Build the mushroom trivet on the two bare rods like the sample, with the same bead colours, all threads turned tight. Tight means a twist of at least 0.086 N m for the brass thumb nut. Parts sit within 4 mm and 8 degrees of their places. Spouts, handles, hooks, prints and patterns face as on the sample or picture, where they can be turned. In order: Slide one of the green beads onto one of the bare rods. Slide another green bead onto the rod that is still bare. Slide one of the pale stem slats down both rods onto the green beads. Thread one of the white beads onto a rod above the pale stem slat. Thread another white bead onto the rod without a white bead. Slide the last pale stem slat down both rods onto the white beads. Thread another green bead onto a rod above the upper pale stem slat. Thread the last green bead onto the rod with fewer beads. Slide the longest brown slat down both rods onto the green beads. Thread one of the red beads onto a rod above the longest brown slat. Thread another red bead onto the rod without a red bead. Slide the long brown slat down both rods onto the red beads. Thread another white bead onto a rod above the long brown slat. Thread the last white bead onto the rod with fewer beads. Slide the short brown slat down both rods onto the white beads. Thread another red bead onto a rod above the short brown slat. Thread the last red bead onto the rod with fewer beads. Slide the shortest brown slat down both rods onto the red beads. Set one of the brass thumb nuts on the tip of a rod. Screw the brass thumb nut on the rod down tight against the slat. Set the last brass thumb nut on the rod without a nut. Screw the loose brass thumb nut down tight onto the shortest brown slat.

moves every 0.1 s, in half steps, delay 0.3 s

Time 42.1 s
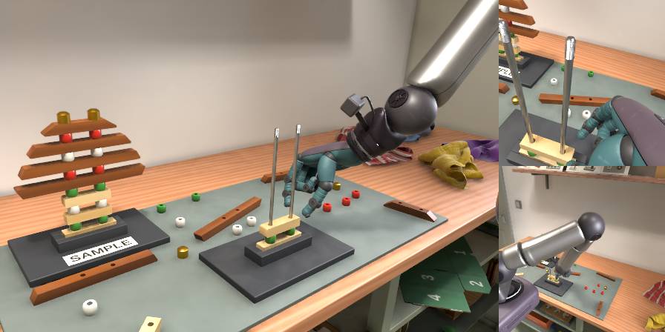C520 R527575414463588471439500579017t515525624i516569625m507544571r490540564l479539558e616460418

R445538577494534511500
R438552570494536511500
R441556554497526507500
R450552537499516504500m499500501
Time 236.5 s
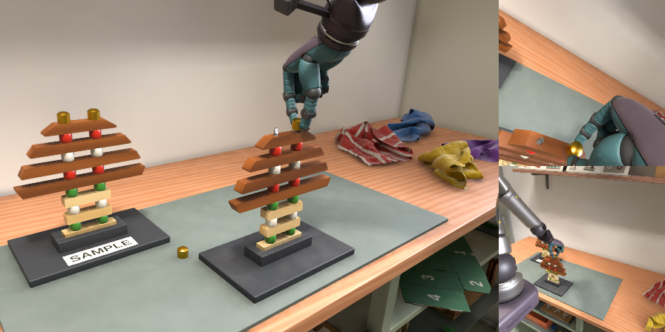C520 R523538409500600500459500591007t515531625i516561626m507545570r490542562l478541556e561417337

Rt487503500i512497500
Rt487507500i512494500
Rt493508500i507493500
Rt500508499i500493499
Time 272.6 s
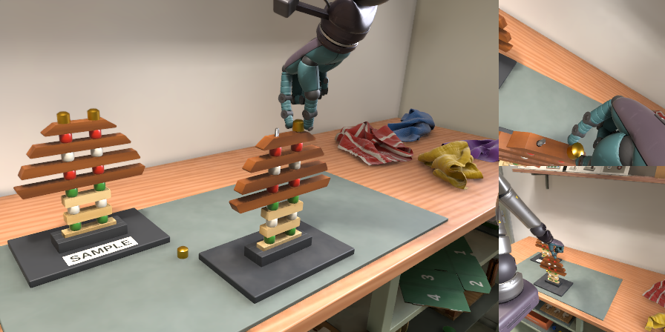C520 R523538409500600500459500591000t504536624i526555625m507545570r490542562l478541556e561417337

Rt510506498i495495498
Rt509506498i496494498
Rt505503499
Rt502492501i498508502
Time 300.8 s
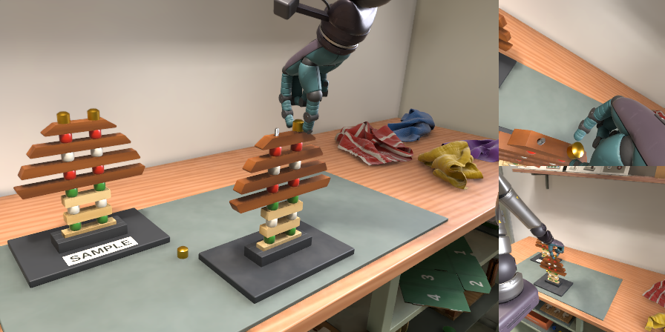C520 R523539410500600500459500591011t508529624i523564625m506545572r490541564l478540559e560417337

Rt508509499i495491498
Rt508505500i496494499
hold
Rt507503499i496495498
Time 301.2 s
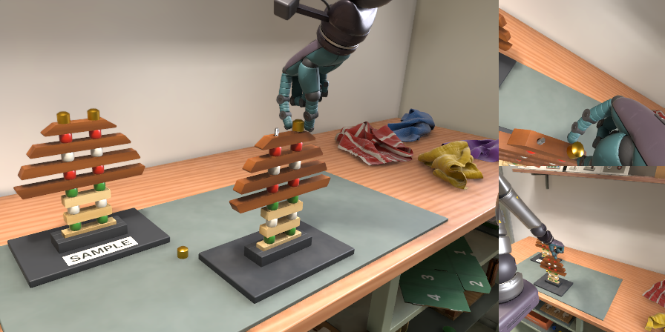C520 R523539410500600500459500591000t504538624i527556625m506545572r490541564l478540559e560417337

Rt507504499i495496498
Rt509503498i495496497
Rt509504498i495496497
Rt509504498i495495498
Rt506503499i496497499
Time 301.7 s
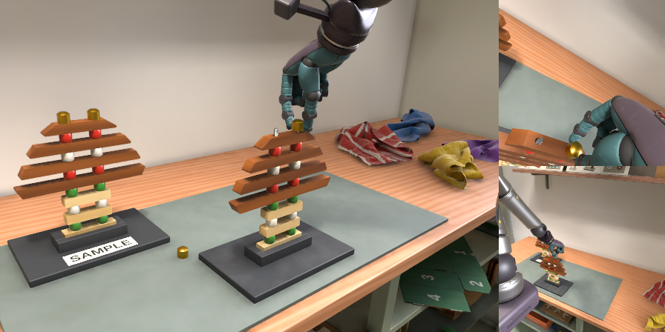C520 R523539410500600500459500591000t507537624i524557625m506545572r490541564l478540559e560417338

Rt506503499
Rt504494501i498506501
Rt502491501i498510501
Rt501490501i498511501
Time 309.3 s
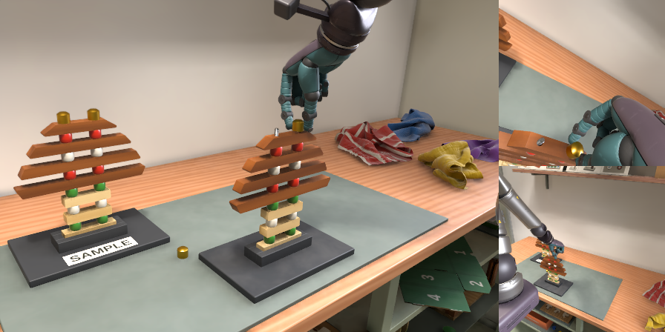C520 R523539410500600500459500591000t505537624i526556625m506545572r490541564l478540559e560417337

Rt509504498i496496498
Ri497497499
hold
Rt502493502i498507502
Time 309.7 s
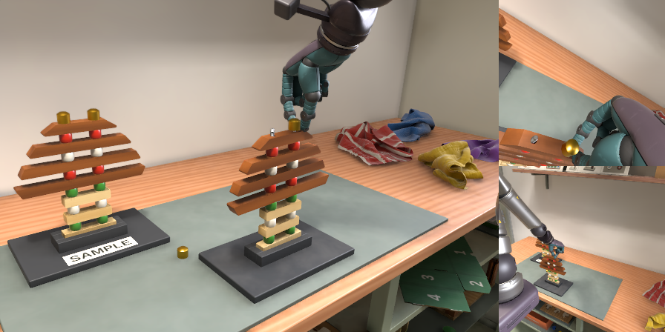C520 R523539410500600500459500591000t513539623i520556624m506545572r490541564l478540559e560417338

Rt502490502i498510502
Rt500490501i499510501
Rt495495500i504505500
Rt489501500i510499500
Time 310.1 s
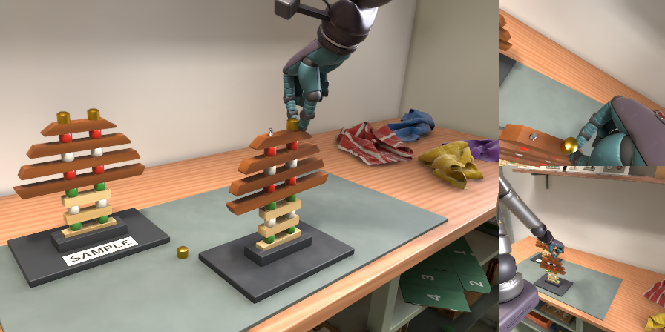C520 R523539410500600500459500591000t515537623i517556624m506545572r490541564l478540559e560417337

Rt487506500i513495500
Rt490507500i509493500
Rt497508499i503493499
Rt504509500i497492499
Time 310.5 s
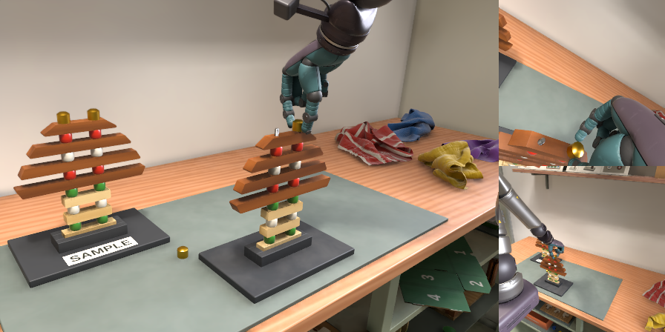C520 R523539410500600500459500591011t511528624i520565625m506545572r490541564l478540559e560417337

Rt507509499i495491498
Rt508505500i496494499
Ri496495498
Rt507503499
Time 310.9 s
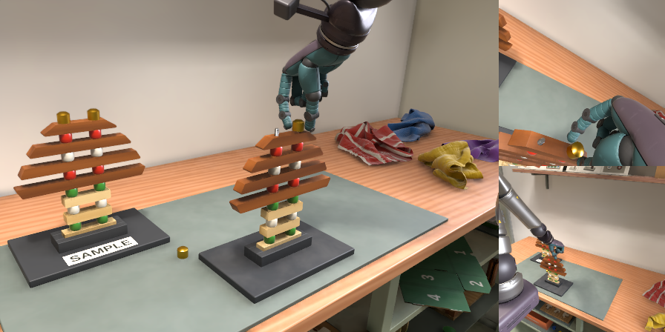C520 R523539410500600500459500591000t503537624i528556625m506545572r490541564l478540559e560417337

R502500498t508503499i496496498
Rt508504498i495496498
Rt509504498i495496498
Rt509504498i495495498
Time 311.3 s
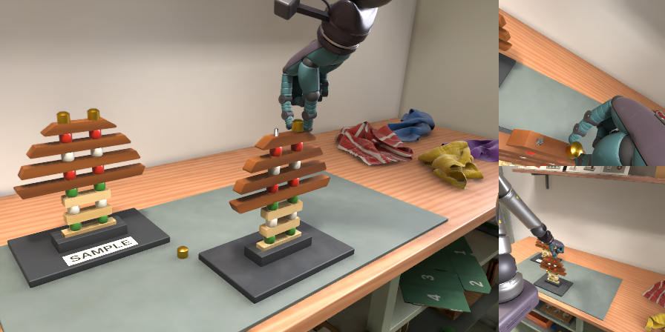C520 R523539410500600500459500591000t506537624i525556625m506545572r490541564l478540559e560417337

Rt507503499i496497499
Rt506503499
Rt504494501i498507501
Rt503491501i498510501
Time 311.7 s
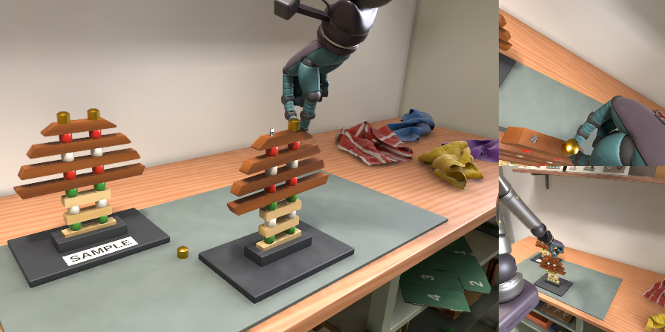C520 R523539410500600500459500591000t513538623i519555624m506545572r490541564l478540559e560417337

Rt502490501i498510501
Rt497494501i502506501
Rt491499500i508501500
Rt487504500i513496500
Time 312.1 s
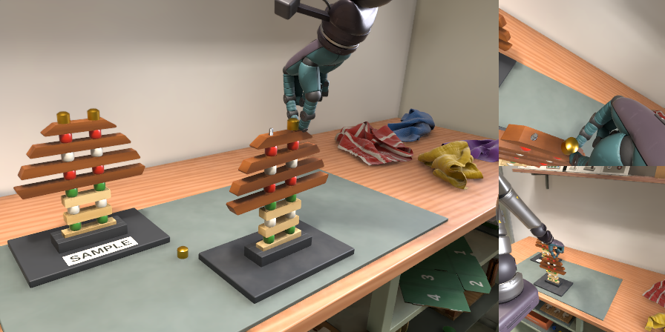C520 R523539410500600500459500591003t516534623i516560625m506545572r490541564l478540559e560417337

Rt488507500i512494500
Rt494508500i506493500
Rt502509500i499492499
Rt507509499i495491498
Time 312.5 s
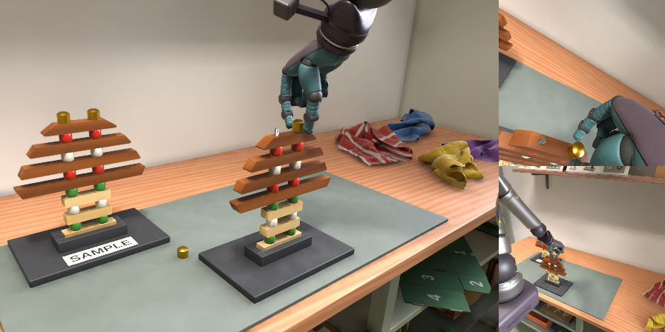C520 R523539409500600500459500591010t508529624i523564625m506545572r490541564l478540559e560417337

Rt508506499i495493498
Rt507504499
Rt507504499i496495498
Rt507504499i496495498
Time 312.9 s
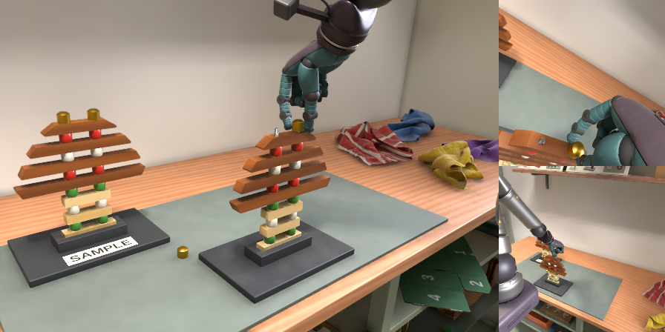C520 R523539410500600500459500591000t504538624i528556625m506545572r490541564l478540559e560417337

Rt508504499i495496498
Rt509504498i495496497
Rt509504498i495496497
Rt508504498i496496498
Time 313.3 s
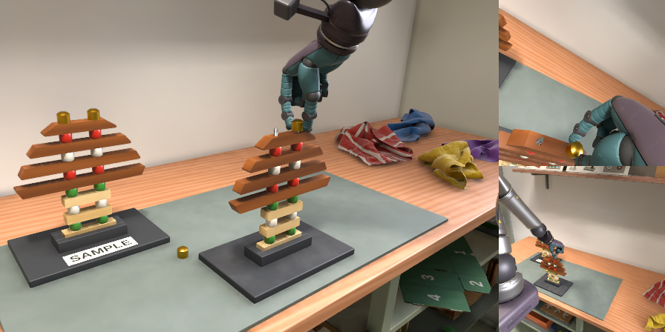C520 R523539410500600500459500591000t507537624i524557625m506545572r490541564l478540559e560417337

Rt506503499
Rt503495501i497505502
Rt503492501i498507501
Rt502490501i498510501
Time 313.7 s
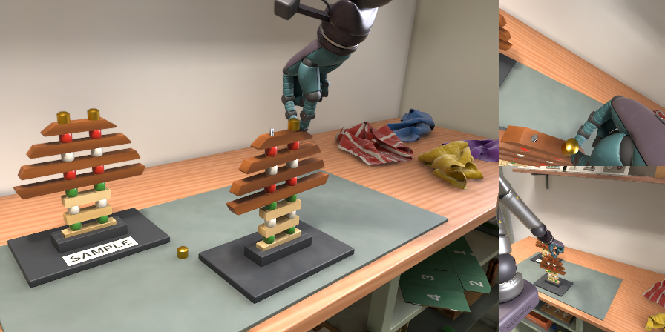C520 R523539410500600500459500591000t513538623i518556623m506545572r490541564l478540559e560417337

Rt500493500i501507500
Rt494498500i506502500
R504500501t488503500i511498500
Rt486506500i512494500
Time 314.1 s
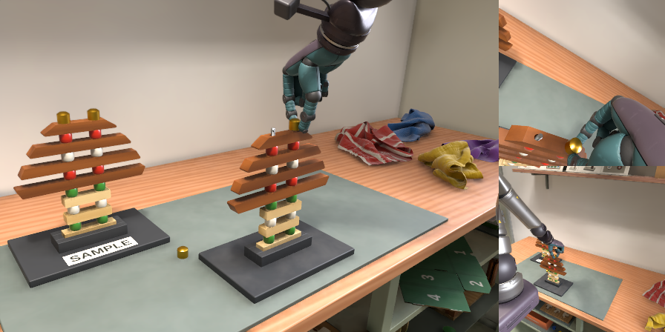C520 R523539410500600500459500591008t516531624i516563625m506545572r490541564l478540559e560417337

Rt491507500i508493500
Rt499508500i502493500
Rt505509500i496491499
Rt507509499i494491498
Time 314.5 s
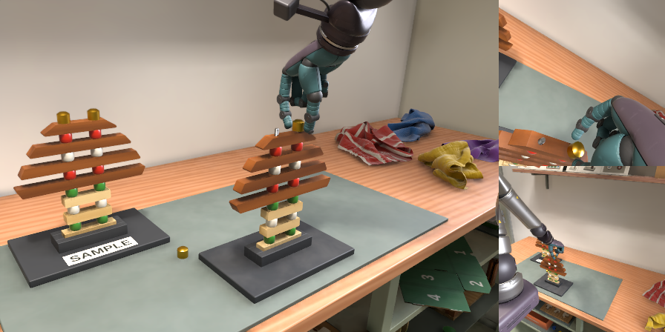C520 R523539410500600500459500591008t505531624i526563625m506545572r490541564l478540559e560417337

Rt507505499i496494498
Rt507504499i496495498
Rt508503499
Rt508504499i496496498
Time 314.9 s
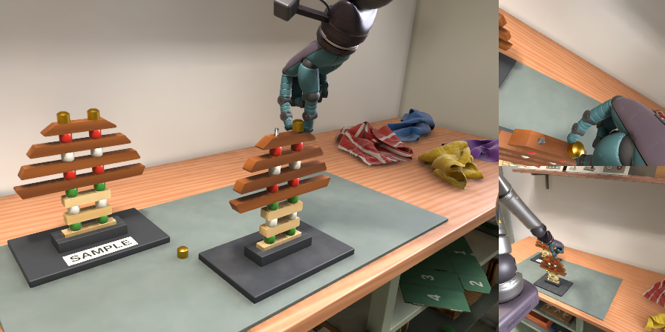C520 R523539410500600500459500591000t504538624i527556625m506545572r490541564l478540559e560417338

Rt508504498i495496497
Rt509504498i495496497
Rt509504498i495495498
Rt507503499i497497499
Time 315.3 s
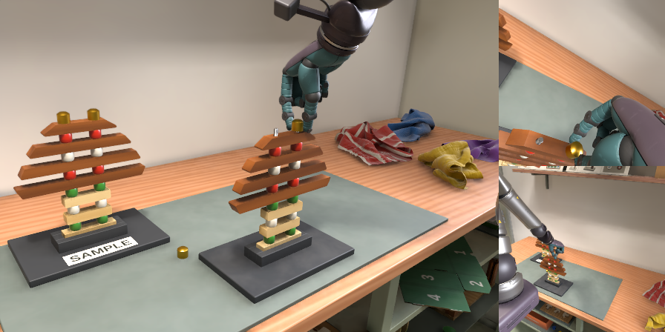C520 R523539410500600500459500591000t507537624i524557625m506545572r490541564l478540559e560417338

hold
Rt504494501i498507501
Rt504491501i498510501
Rt502490501
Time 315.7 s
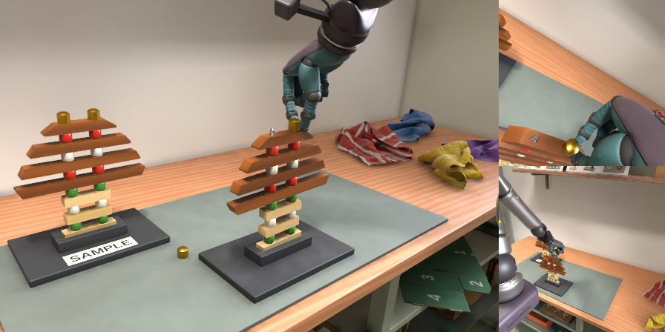C520 R523539410500600500459500591000t513537623i518555624m506545572r490541564l478540559e560417338

Rt497493501i503505501
Rt491498501i509500501
Rt488503501i513496500
Rt489506500i511494500
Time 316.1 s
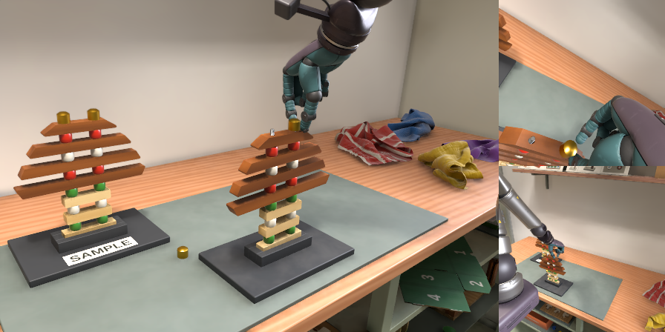C520 R523539410500600500459500591007t515532623i516564625m506545572r490541564l478540559e560417338

Rt496507500i504493499
Rt503508500i498492499
Rt508509499i495490498
Rt508506500i495494499
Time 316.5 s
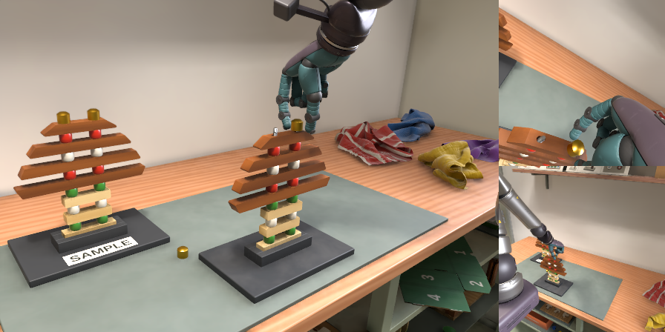C520 R523539410500600500459500591006t503532624i528561625m506545572r490541564l478540559e560417338

hold
Rt507504499i496495498
Rt508504498i496495497
Rt508503498i495495497
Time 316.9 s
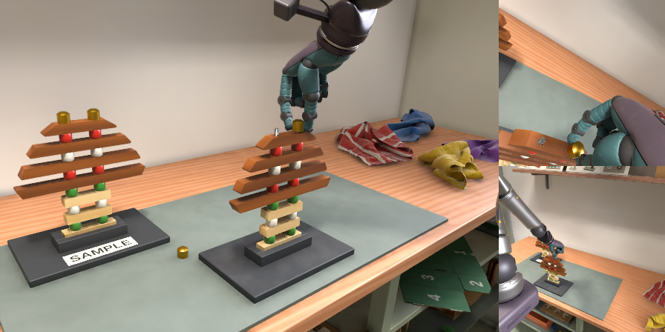C520 R523539410500600500459500591000t505538624i527556625m506545572r490541564l478540559e560417338

Rt509504498i495496497
Rt509504498i495496498
Rt507504499i496496499
Rt506504499
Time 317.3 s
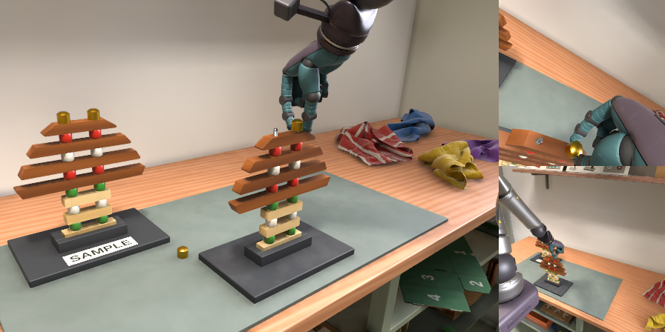C520 R523539410500600500459500591000t508537624i523557625m506545572r490541564l478540559e560417338

Rt504495501i498505501
Rt503492501i498509501
Rt503490501i498510501
Rt500492501i502507501
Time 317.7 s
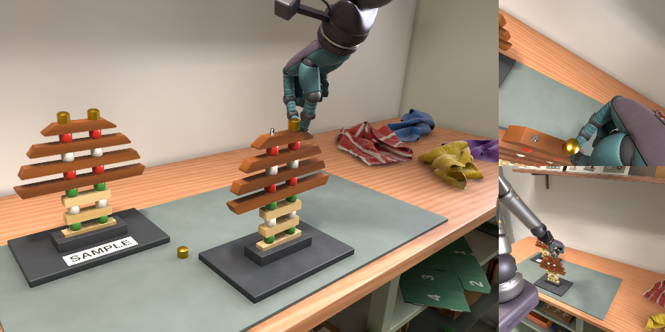C520 R523539410500600500459500591000t513537623i517555624m506545572r490541564l478540559e560417338

Rt494496501i507502500
Rt489501501i512497500
Rt488505501i512494500
Rt494507500i507493500
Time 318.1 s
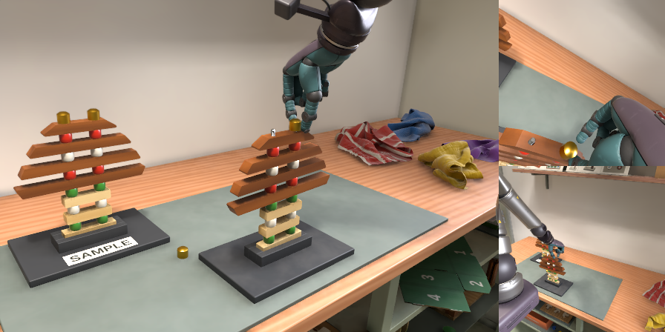C520 R523539410500600500459500591009t514531623i516564625m506545572r490541564l478540559e560417338

Rt500508499i500492499
Rt506509499i495491498
Rt508508499i495491498
Rt507504500i496495499
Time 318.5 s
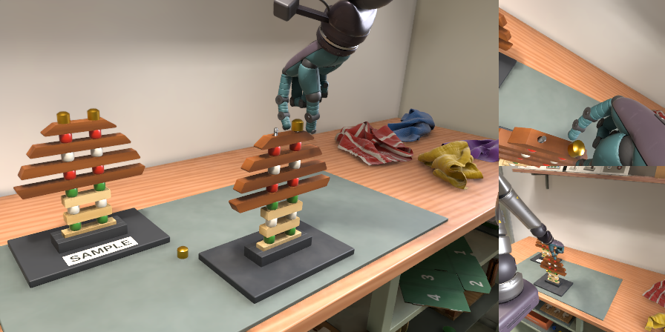C520 R523539410500600500459500591004t502533625i529560625m506545572r490541564l478540559e560417338

Rt507504499
Rt508503499i496496498
Rt508504498i495496497
Rt509504498i495496497
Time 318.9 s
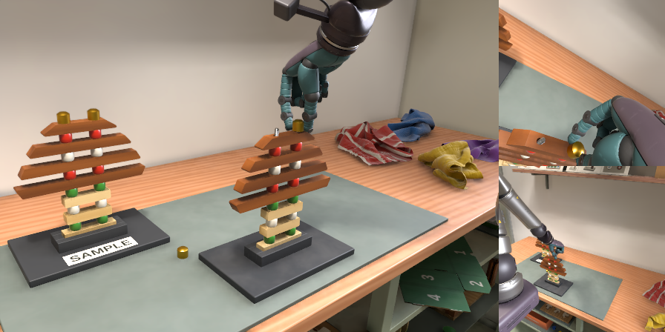C520 R523539410500600500459500591000t505538624i526556625m506545572r490541564l478540559e560417338

Rt509504498i495496497
Rt508504498i496496498
Rt506503499i497497499
Rt506503499
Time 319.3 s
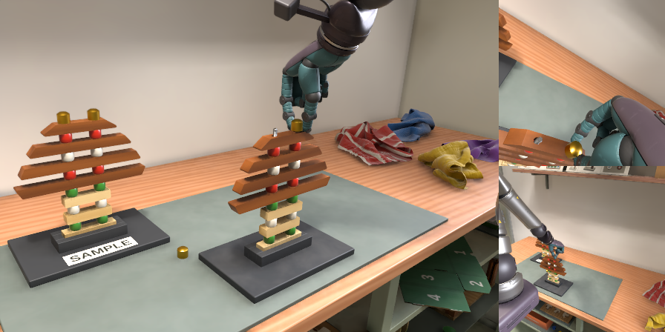C520 R523539410500600500459500591000t510537623i521557625m506545572r490541564l478540559e560417338

Rt503493502i498507502
Rt503490501i498510501
Rt501490501i499510501
Rt496494501i504505501
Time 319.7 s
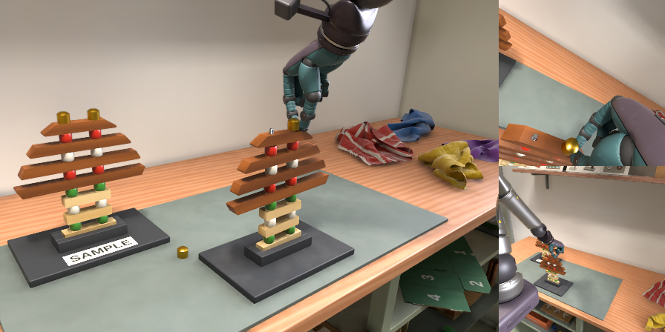C520 R523539410500600500459500591000t514538623i517556623m506545572r490541564l478540559e560417338

Rt490499501i510499501
Rt488504500i513495500
Rt491507500i510493500
Rt497507500i503493499
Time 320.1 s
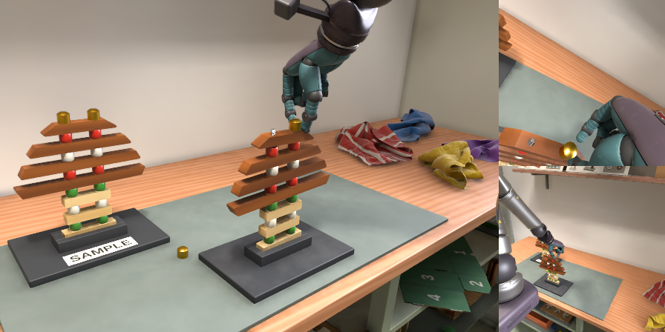C520 R523539410500600500459500591010t513530623i517565625m506545572r490541564l478540559e560417338

Rt504508500i497492499
Rt507509499i494491498
Rt508505499i496494498
Ri496495498
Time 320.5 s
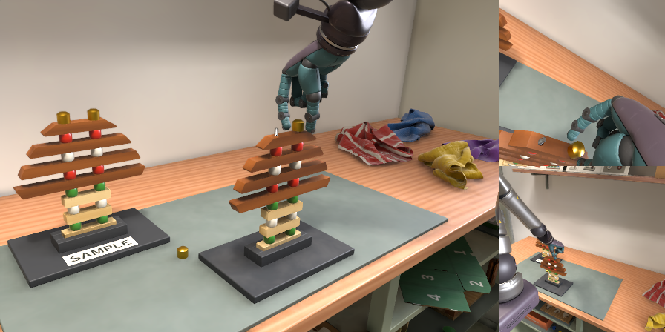C520 R523539410500600500459500591002t502535624i530559625m506545572r490541564l478540559e560417338

Rt507503499
Rt508504499i496496498
Rt508504499i495496498
Rt509504498i495496497
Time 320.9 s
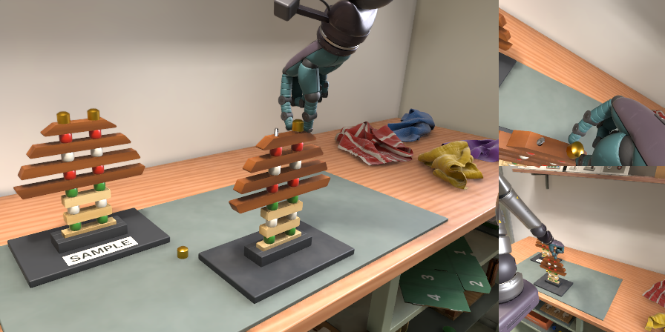C520 R523539410500600500459500591000t506537624i526556625m506545572r490541564l478540559e560417338

Rt509504498i495495498
Rt507503498i496496498
Ri498497499
Rt503494501i498506501
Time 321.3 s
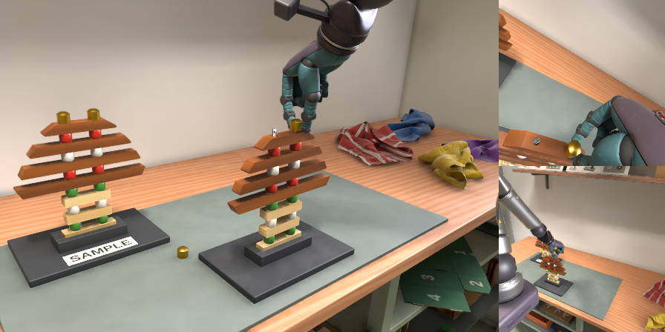C520 R523539410500600500459500591000t511538624i520557624m506545572r490541564l478540559e560417338

Rt503492501i498509501
Rt502491501i498510501
Rt499493501i503506501
Rt493497501i508501501
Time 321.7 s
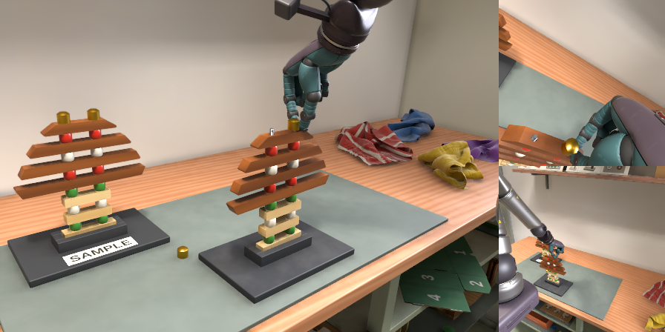C520 R523539410500600500459500591000t514537623i517556624m506545572r490541564l478540559e560417338

Rt488502501i512497500
Rt488505501i511494500
Rt494507500i506493499
Rt502508499i499492499
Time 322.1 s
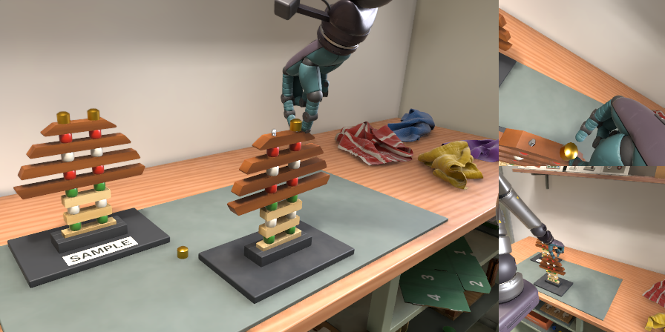C520 R523539410500600500459500591010t512530623i519565625m506545572r490541564l478540559e560417338

Rt507509499i495491498
Rt508506500
Rt507504500
Rt507504499i496495498
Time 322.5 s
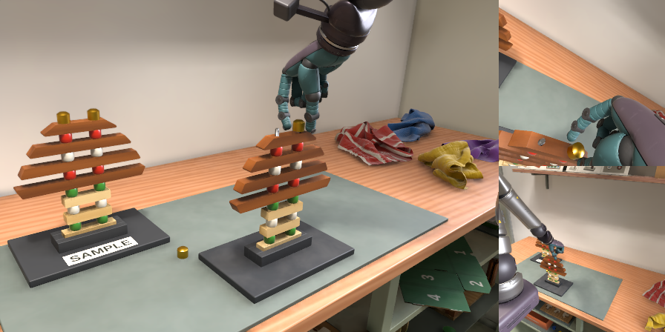C520 R523539410500600500459500591000t502536624i529557625m506545572r490541564l478540559e560417338

Rt508504499i496496498
Rt508504499i495496498
Rt509504498i495496498
Rt509504498i495495498
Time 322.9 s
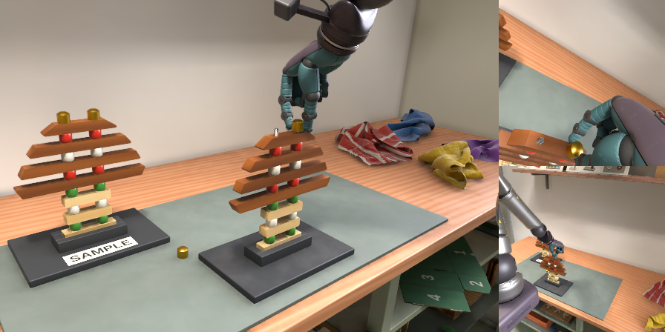C520 R523539410500600500459500591000t506537624i525557625m506545572r490541564l478540559e560417338

Rt509504498i496495498
Ri497497499
Rt503495501i497505501
Rt503493501i498508501
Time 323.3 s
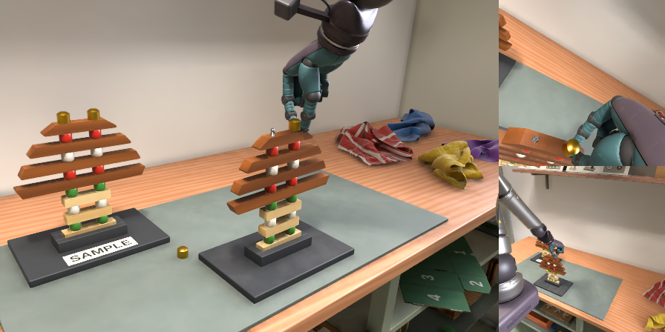C520 R523539410500600500459500591000t512538623i519556624m506545572r490541564l478540559e560417338

Rt503490501i498510501
Rt501492501i501507501
Rt496495501i506503501
Rt490500501i511498500
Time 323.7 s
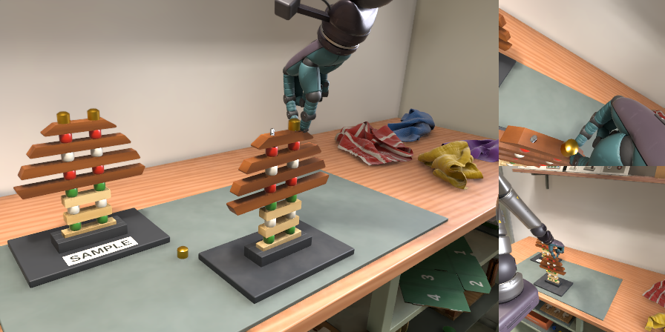C520 R523539410500600500459500591003t514535623i516561625m506545572r490541564l478540559e560417338

Rt488504501i512494500
Rt492507500i508493499
Rt499508499i502493499
Rt505509499i496492498
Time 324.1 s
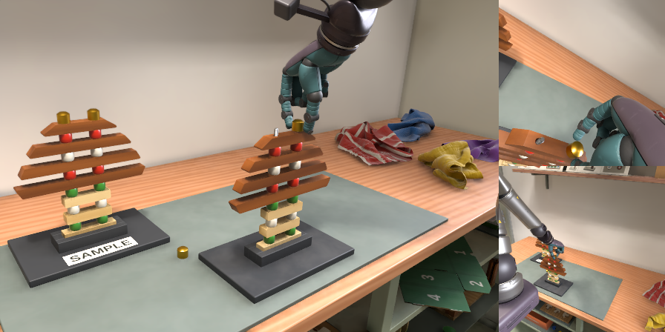C520 R523539410500600500459500591009t507530624i524564625m506545572r490541564l478540559e560417338

Rt508509499i495491498
Rt507505500i496494499
Rt507504499i497495498
Rt508504499i496495498
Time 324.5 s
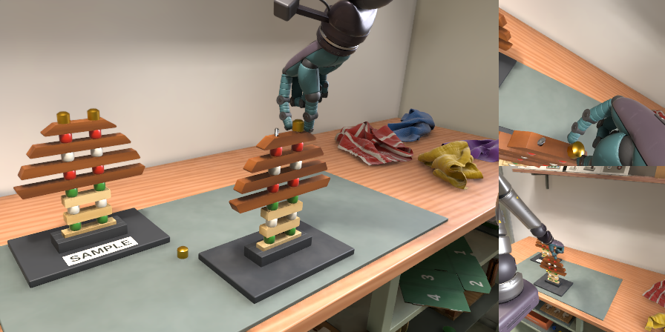C520 R523539410500600500459500591000t504538624i527556625m506545572r490541564l478540559e560417338

Rt508504499i495496498
Rt509504499i495496498
Rt509504498i495496498
Rt509504498i495495498
Rt506503498
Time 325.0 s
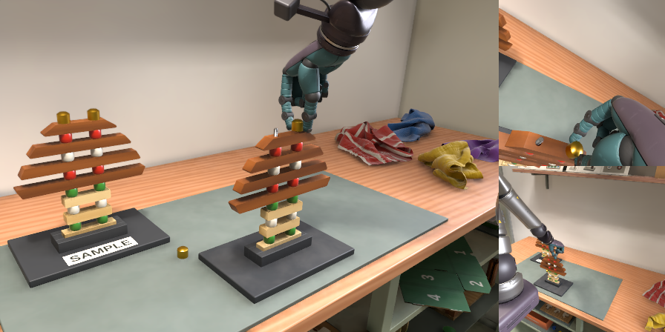C520 R523539410500600500459500591000t507537624i524557625m506545572r490541564l478540559e560417338

Rt506503499
Rt503494501i498507501
Rt503491501i498510501
Rt502490501
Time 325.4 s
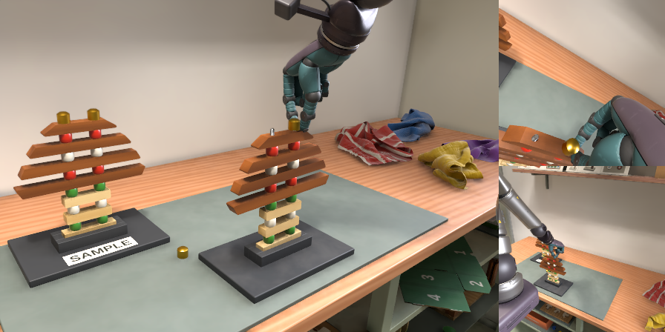C520 R523539410500600500459500591000t513538623i517556624m506545572r490541564l478540559e560417338

Rt498493501i503505501
Rt492498501i509500500
Rt489503501i513496500
Rt490505501i511494500
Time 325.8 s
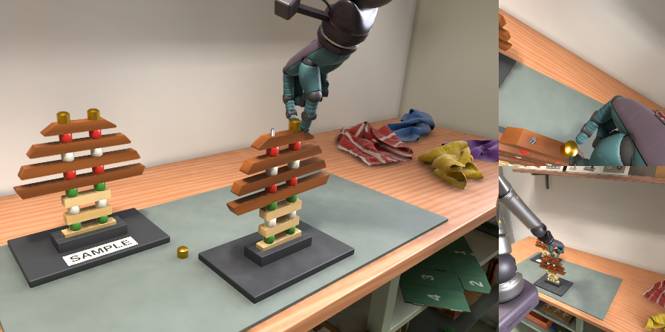C520 R523539410500600500459500591007t514532623i515563625m506545572r490541564l478540559e560417338

Rt496507500i504493500
Rt503508499i498492498
Rt508509499i495491498
Rt508505499
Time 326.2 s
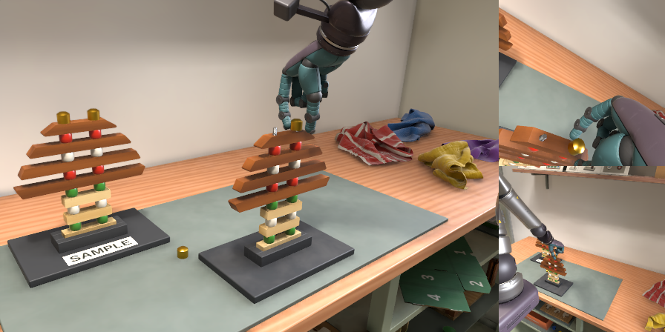C520 R523539410500600500459500591006t503532624i528561625m506545572r490541564l478540559e560417338

Ri496495499
Rt507504499i496495498
Rt507504499i495496498
Rt508504498
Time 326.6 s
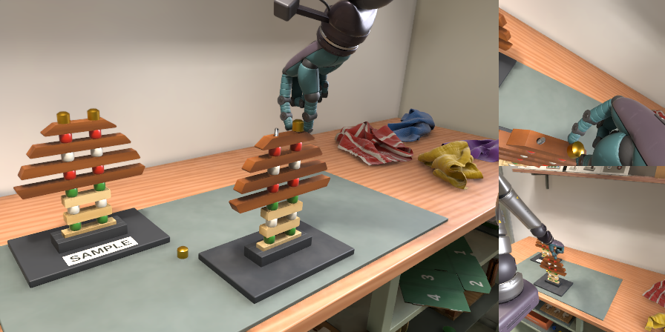C520 R523539410500600500459500591000t505538624i527556625m506545572r490541564l478540559e560417338

Rt508504498i495496497
Rt509504498i495495497
Rt507503499i495496498
Rt506503499
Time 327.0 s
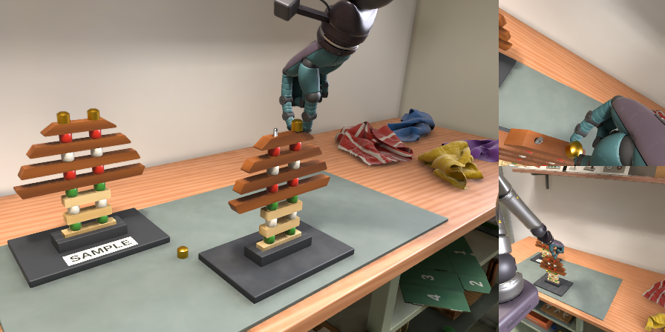C520 R523539410500600500459500591000t508537624i523557625m506545572r490541564l478540559e560417338

Rt504495501i498506502
Rt503492501i498509502
Rt503490501i499510501
Rt499493501i502507501
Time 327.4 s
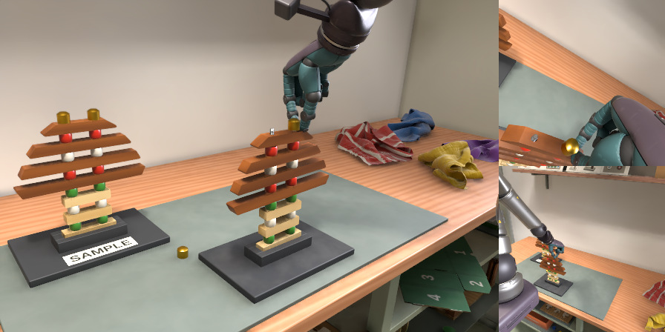C520 R523539410500600500459500591000t514537623i516555623m506545572r490541564l478540559e560417338

R502500500t492498500i507502500
Rt487504500i511497500
Rt487507500i512494500
Rt493508500i507493500
